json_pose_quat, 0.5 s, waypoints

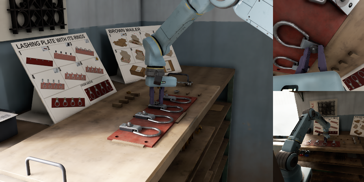R 643 -149 866, 0 13 -99, 76 65 9, 22. Base. Camera 256 816 1187, 41 -87 -26, -91 -42 -2
{"arm": {"position": [0.643, -0.149, 0.866], "rotation": [0.025, -0.416, -0.907, -0.060], "gripper": 0.022}, "base": [0.000, 0.000, 0.000]}

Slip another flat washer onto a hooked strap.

{"arm": {"position": [0.643, -0.149, 0.865], "gripper": 0.034}}
